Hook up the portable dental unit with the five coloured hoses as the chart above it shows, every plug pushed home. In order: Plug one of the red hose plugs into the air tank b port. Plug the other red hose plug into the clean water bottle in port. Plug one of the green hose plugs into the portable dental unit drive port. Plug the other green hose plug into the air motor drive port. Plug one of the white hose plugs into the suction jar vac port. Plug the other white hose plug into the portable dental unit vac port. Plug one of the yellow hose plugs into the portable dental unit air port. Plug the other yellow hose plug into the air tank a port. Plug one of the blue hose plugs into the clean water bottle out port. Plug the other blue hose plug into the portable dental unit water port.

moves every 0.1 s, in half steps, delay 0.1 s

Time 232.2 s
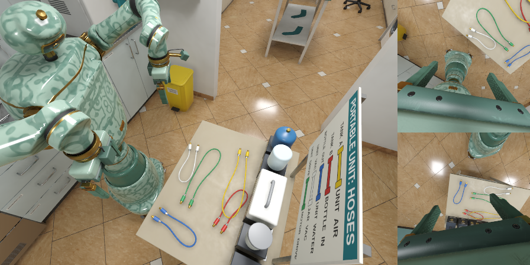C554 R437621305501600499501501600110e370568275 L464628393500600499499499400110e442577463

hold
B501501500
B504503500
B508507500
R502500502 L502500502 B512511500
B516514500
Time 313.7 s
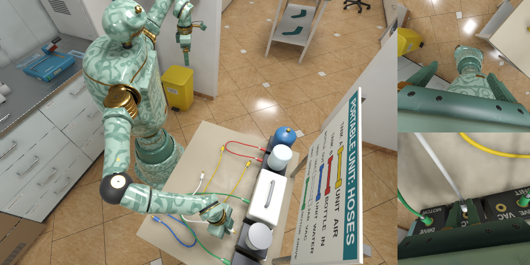C554 R523713284536592483542500591015e437633301 L481642471500600500499500400110e469583543

R510500496
R510498496
R510498496
R508498496
hold
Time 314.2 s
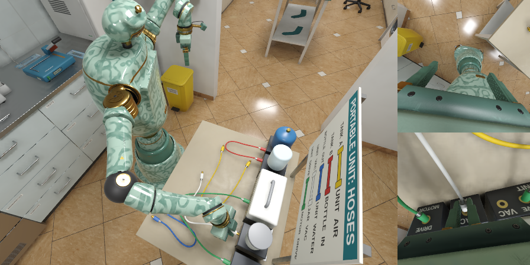C554 R526712283537591483542500591015e441632301 L481642471500600500499500400110e469583543

hold
R508500496
R512500494
R516500492
R518500492
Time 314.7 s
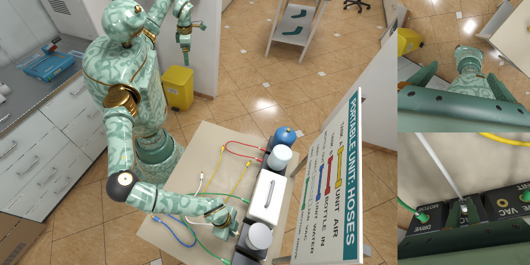C554 R527712282536592483542500591015e442632302 L481642471500600500499500400110e469583543

R520500489
R522500487
R518500490
R514500492498502496500
R506500496
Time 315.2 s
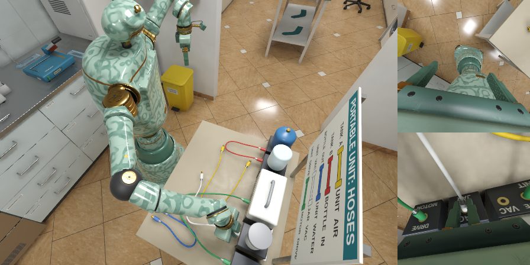C554 R528712282535592484542500591015e444632302 L480642472500600500499500400110e469583543

R498500500
R496500502
hold
hold
hold
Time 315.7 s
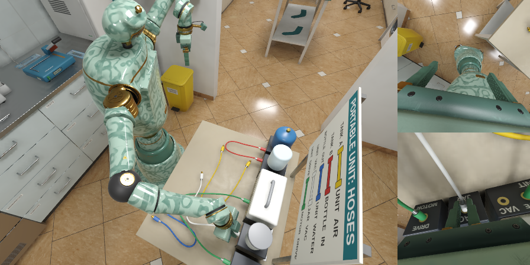C554 R528712282537591482543500590015e443632302 L481642471500600500499500400110e469583543

R498498502500500500510
hold
hold
hold
R498498500
R494486502
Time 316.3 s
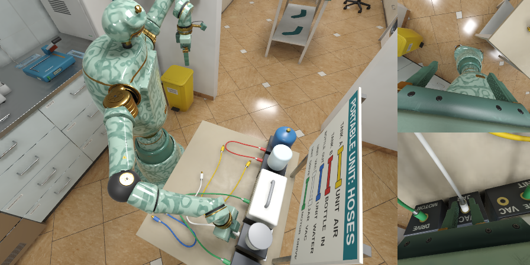C554 R528712282537591482543500590025e442632302 L481642471500600500499500400110e469583543

R486470506500498500504
R475454521500488500500
R465446535500474500500
R461460549500458500500
R464482559500446500500
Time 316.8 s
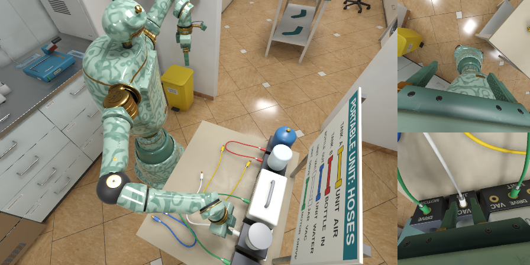C554 R522703287539591487531500595029e430632300 L481642471500600500499500400110e469583543

R466496561500438500500
R468500563500436500500
R468502563500436500500
R468502563500436500500
R468500561502436500500
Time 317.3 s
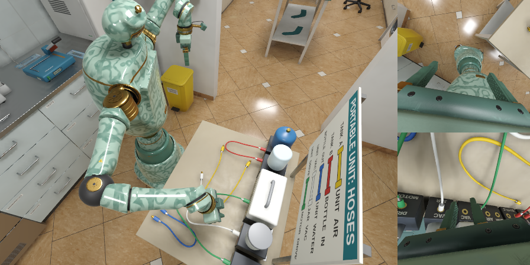C554 R514702303540591508477501597029e421632299 L481642471500600500499500400110e469583543

R468500561502436500500e486506502
R468502561500438500500e492506502
R468502563500438500500e498506502
R468500563500436500500
R468500563502436500500
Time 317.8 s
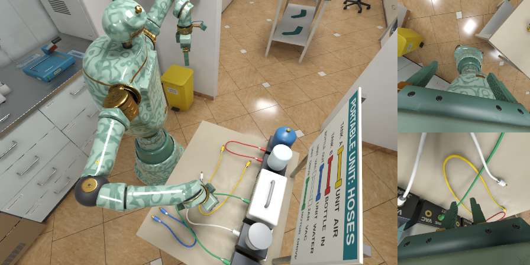C554 R505702319529591529429501570029e419634299 L481642471500600500499500400110e469583543

R468500561502438500500
R468502561502438500500
R470508559500442500500
R473518555500448500500
R481534543500462500500
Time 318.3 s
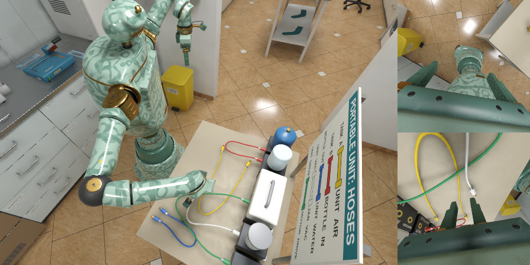C554 R497704334510591540403501523029e424633299 L481642471500600500499500400110e469583543

R489544530502478500500
R494542518
R498530508500498500500
R500514502
hold
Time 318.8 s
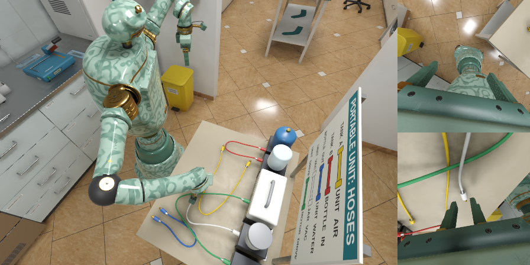C554 R495713340504591542400500508029e430633300 L481642471500600500499500400110e469583543

hold
R500512506498500500500
R500526512
R500538518
R502542518498500500500
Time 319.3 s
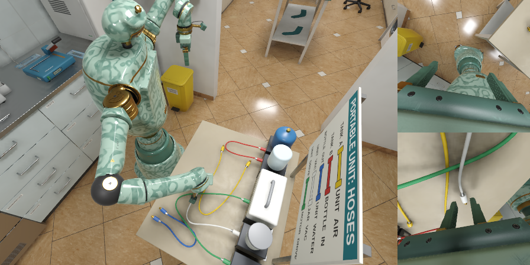C554 R495716341503591541400500508029e431633300 L481642471500600500499500400110e469583543

R502534514
R500522510
hold
R498502502
R498502502500500500472
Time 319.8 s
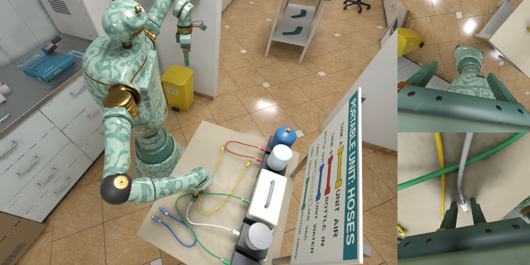C554 R496723344503592540400500508028e436634301 L481642471500600500499500400110e469583543

hold
hold
hold
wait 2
R500486500
R500466498
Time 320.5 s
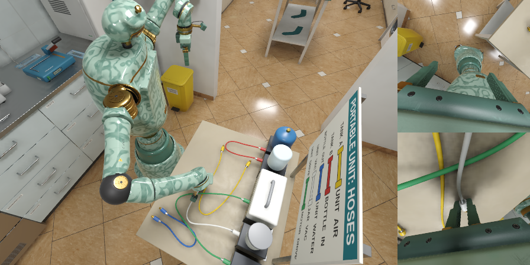C554 R496723344503592540400500508014e436634301 L481642471500600500499500400110e469583543

R502434494500504500500
R504414488500512500500
R513424474500532502500
R523452463502552502500
R531478459502564500500
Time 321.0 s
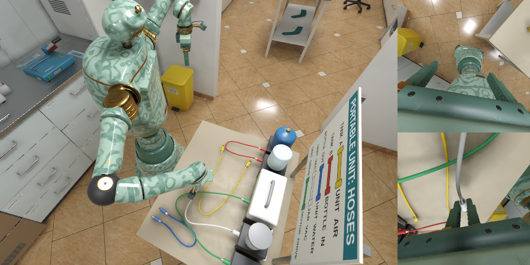C554 R498706340510592539403500524014e426632299 L481642471500600500499500400110e469583543

R531494459500566500500
R531502457500566500500
R531502459500566500500
R531504459498566500500
R529504457498566500500
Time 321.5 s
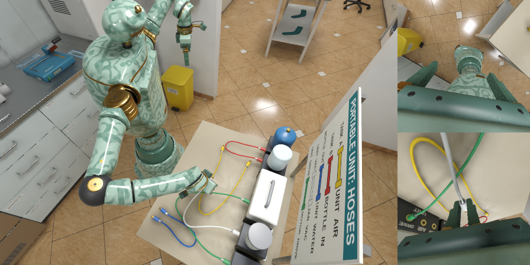C554 R506706330530592527433500574014e422632299 L481642471500600500499500400110e469583543

R529502457500566500500
R529502459500566502500
R531502459500566502500
R531502459500566500500
R531502459500566500500
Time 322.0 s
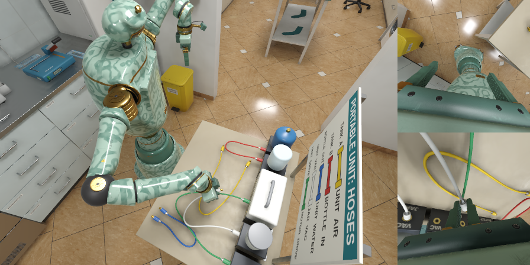C554 R513706320539592508480500598014e425632299 L481642471500600500499500400110e469583543

R531504459498566500500
R533508459500564500500
R537512459500556500500e556498507
R545522463500536502500e562494510
R549524471498518500500
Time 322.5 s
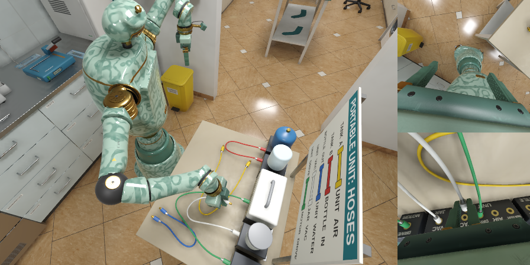C554 R522709309537592486536499593014e436632300 L481642471500600500499500400110e469583543

R537520479
R526506487
R512500494
hold
hold
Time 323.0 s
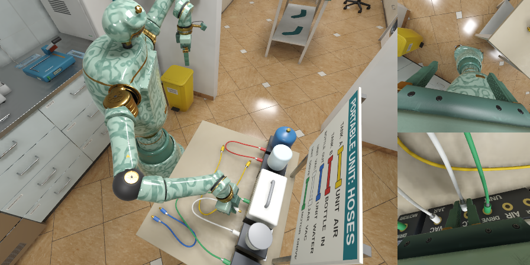C554 R531712304536592482543500590014e446632303 L481642471500600500499500400110e469583543

hold
R506498498500500498500
R514498496500498496500
R516498494
R514498494
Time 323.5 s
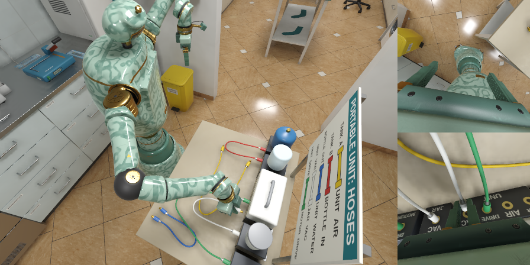C554 R533712303538591483542500591014e446632303 L481642471500600500499500400110e469583543

R512498494
R510500496
R508500496
R508498496
hold
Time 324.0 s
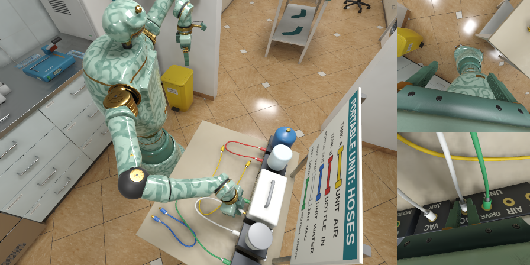C554 R536712302538591483542500591014e449632304 L481642471500600500499500400110e469583543

hold
hold
R506498496
R512498494
R516498492
R518498492
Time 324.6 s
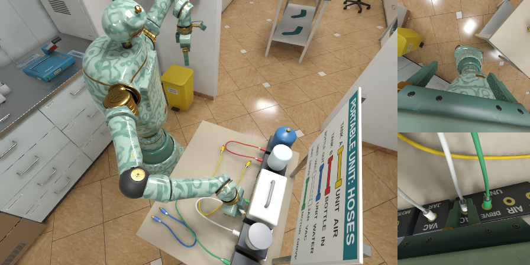C554 R537712301537591483542500591014e451633305 L481642471500600500499500400110e469583543

R520500489
R522500489
hold
hold
R504500498
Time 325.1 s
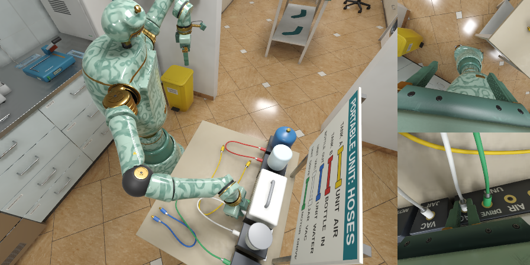C554 R538712301536592483542500591014e452633305 L481642472500600500499500400110e469583543

R496500502
hold
R496498502
hold
hold
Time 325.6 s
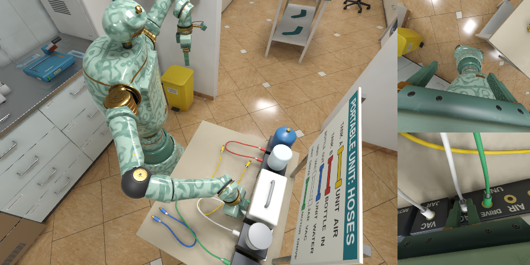C554 R538712301538591483542500591014e451633305 L481642471500600500499500400110e469583543

R498498502500500500510
hold
R496498502
hold
R498498500
R494484502
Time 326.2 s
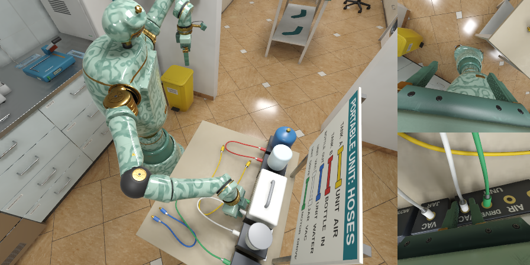C554 R537712301538591483542500591024e450633305 L481642471500600500499500400110e469583543

R488468510500498500504
R485452530500484500500
R487446550498470500500
R502460570498454498500
R516480582498440498500
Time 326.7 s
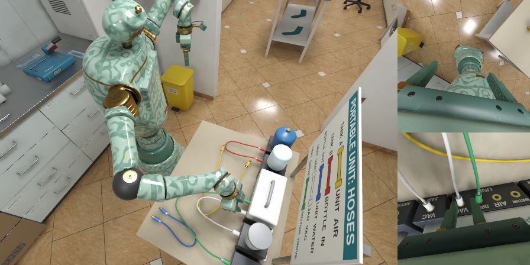C554 R535702308540591487529501596028e445631302 L481642471500600500499500400110e469583543

R524494585498434498500
R526498585498434498500e528494509
R524498585498434496500e536494513
R524496587498434496500
R524496585500436496500
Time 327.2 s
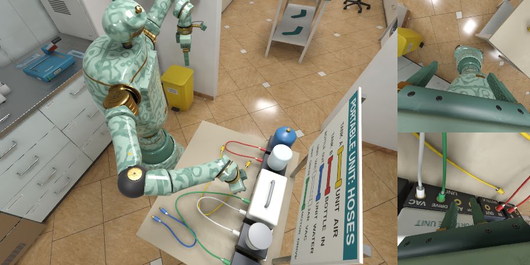C554 R541701331543590510471503596028e452630305 L481642471500600500499500400110e469583543

R524498583500436496500
R524502581500438496500
R524510577500442496500
R520528560500458496500
R515542542500474498500
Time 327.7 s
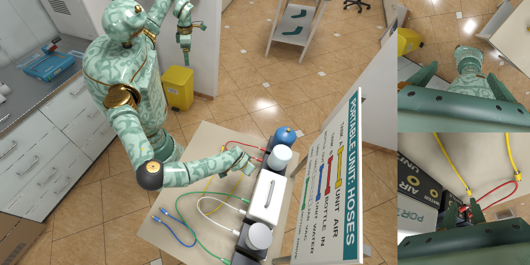C554 R547702350534589530428504570028e462632310 L481642471500600500499500400110e469583543

R511542522500488498500
R506530510
R502514502
hold
hold
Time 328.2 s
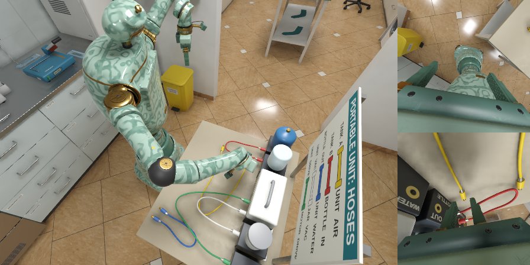C554 R550711356531589534420505560028e468637314 L481642471500600500499500400110e469583543

R502508502e506496504
R506520504498500502500
R510532510
R512540514498502502500
R512540512498502500500
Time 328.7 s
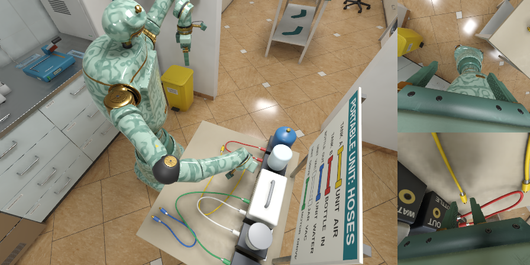C554 R552717358530589533421504561028e472639318 L481642471500600500499500400110e469583543

R512534510
R508522508
R504514506
R502506502
hold
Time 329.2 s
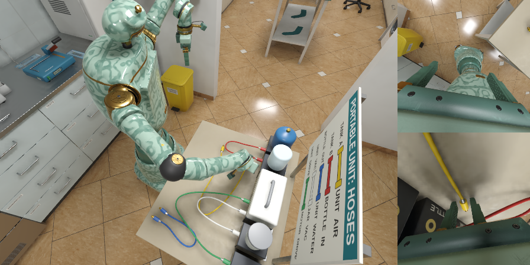C554 R554722360531589533421505561028e475642320 L481642471500600500499500400110e469583543

hold
R498498500500500500472
hold
hold
hold
hold
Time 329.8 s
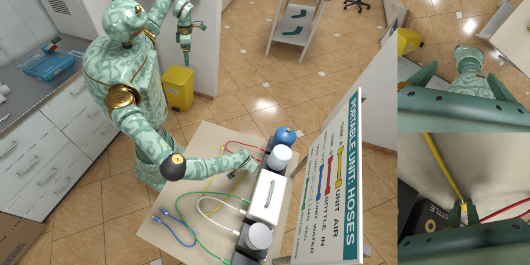C554 R554723360531589533421505561014e475642321 L481642471500600500499500400110e469583543

hold
R496486496
R490468488
R481444478500504500500
R475430469500510500500
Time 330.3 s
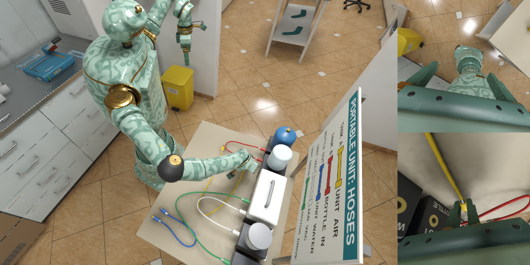C554 R552717357531589532422505562014e471639317 L481642471500600500499500400110e469583543

R469436461500528502500
R463454455500546504500e449460463
R465478457502556504500
R469494461502560504500
R471504465502562504500
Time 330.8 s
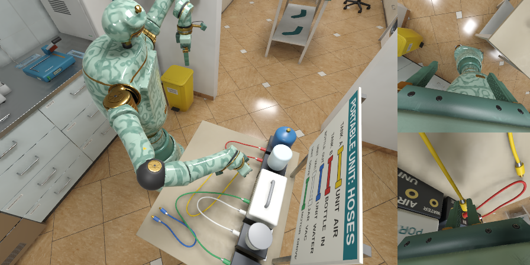C554 R544707346540590518452504588014e460631309 L481642471500600500499500400110e469583543

R473502465502564504500
R473504465502564504500
R473504465502562504500
R473504465502562504500
R473504465502562502500
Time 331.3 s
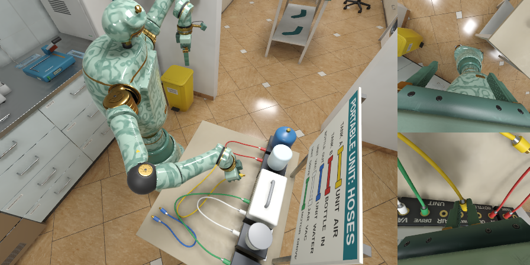C554 R538708338542591499500501600014e455631307 L481642471500600500499500400110e469583543

R479508465502560502500e504496502
R491512464502552502500
R515516468502534502500
R535520473500516500500
R536514481
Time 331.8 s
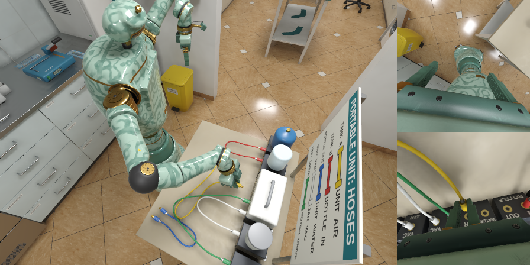C554 R538711328537591483542500591014e459631308 L481642471500600500499500400110e469583543

R526504487
hold
R502498500
hold
hold
R508500498
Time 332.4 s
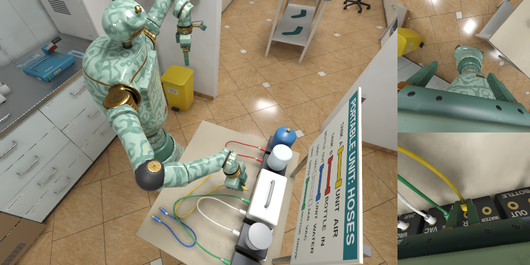C554 R541712327537591482542500591014e461631309 L481642471500600500499500400110e469583543

R516498496
R518498494502500500500
R514498494
R512498494
R510498496
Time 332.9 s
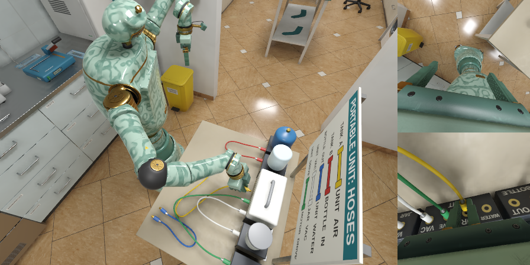C554 R545712325537591483542500591014e463632310 L481642471500600500499500400110e469583543

R510498496
R508498496
hold
hold
hold
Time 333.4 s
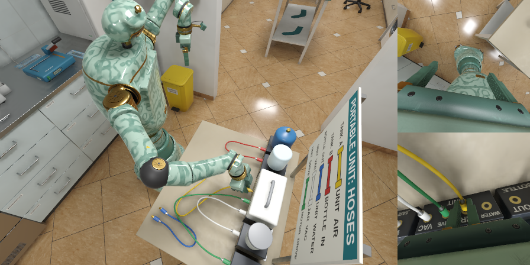C554 R546712325537591483542500591014e464632311 L481642471500600500499500400110e469583543

R508500496
R512500494
R518500492
R518500492
R522500489
R524500489
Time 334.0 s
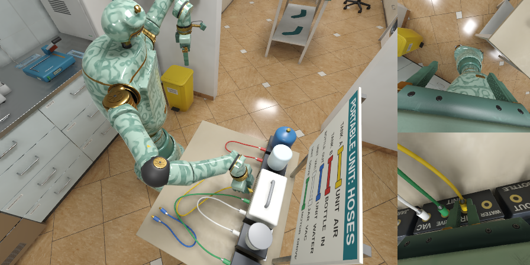C554 R547712324536592484542499591014e465632312 L480642472500600500499500400110e469583543

hold
R514500494
R506500498
R498500502
R496500502
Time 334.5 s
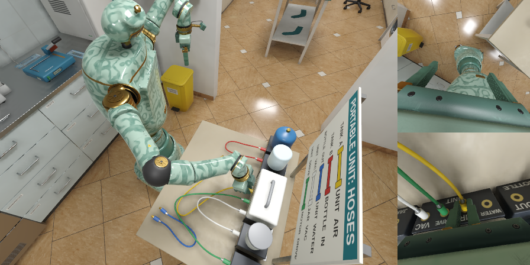C554 R548712324536592483543500590014e465632312 L481642471500600500499500400110e469583543

hold
R498500502500500500500
hold
R498500502500500500510
hold
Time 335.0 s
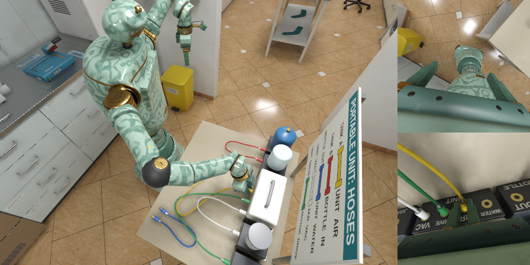C554 R548712324537591483543500590014e465632312 L481642471500600500499500400110e469583543

hold
hold
R498496500
R492484502
R484468508500498500504
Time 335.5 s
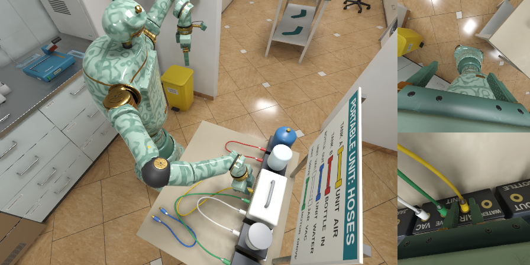C554 R548711324537591483543500590024e464632311 L481642471500600500499500400110e469583543

R471454525500484500500
R457450539500468500500e457478477
R451466551500452500500
R452486559500440500500
R452498561500434500500
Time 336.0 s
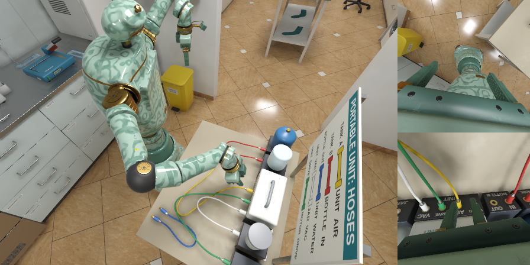C554 R537702334541591495512500599028e454629306 L481642471500600500499500400110e469583543

R452500561500434498500
R452500561502434498500
R452500561502434500500
R454500561502434500500
R454502563500434500500
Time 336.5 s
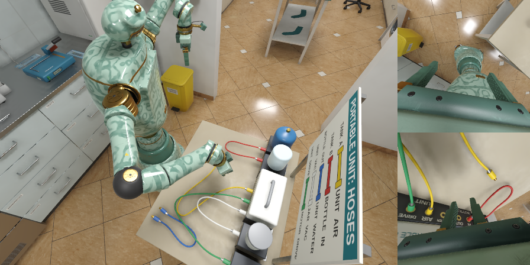C554 R525702350537591519455500589028e446630303 L481642471500600500499500400110e469583543

R456506559500436498500
R459512555502442500500
R471530545502456500500
R485546534502472500500e528506509
R497546520500488500500
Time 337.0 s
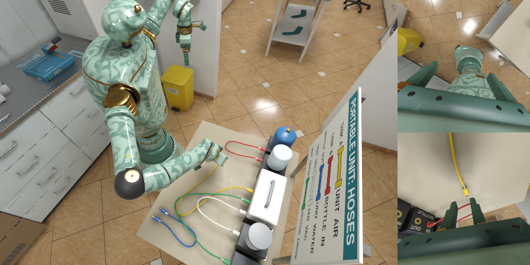C554 R517707362526591533422500562028e447632303 L481642471500600500499500400110e469583543

R502530508500496500500
R500516502
hold
hold
hold
R504512506
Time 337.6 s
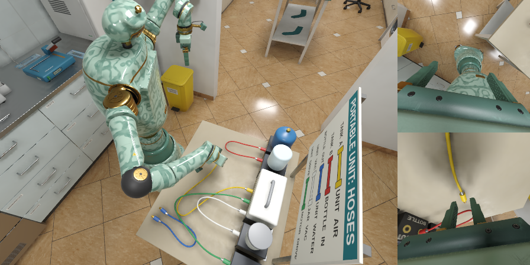C554 R517713364525591535419499559028e451633305 L481642471500600500499500400110e469583543

R510526512498502500500
R514540516496502502500
R514544516
R510538514
R506524508
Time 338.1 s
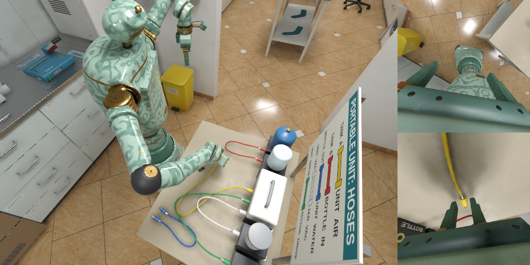C554 R520721367524591533420499560028e459636308 L481642471500600500499500400110e469583543

hold
R500502502
hold
R500502500500500500472
hold
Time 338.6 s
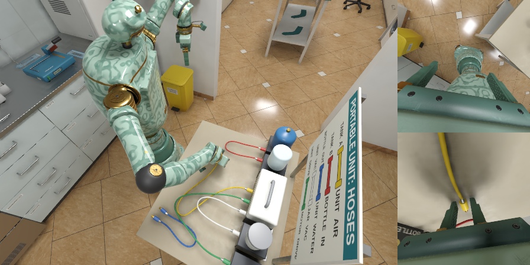C554 R520723368524591533420500560024e460636309 L481642471500600500499500400110e469583543

R498502502
hold
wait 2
R498486502
R498468500
R500438500500504500500
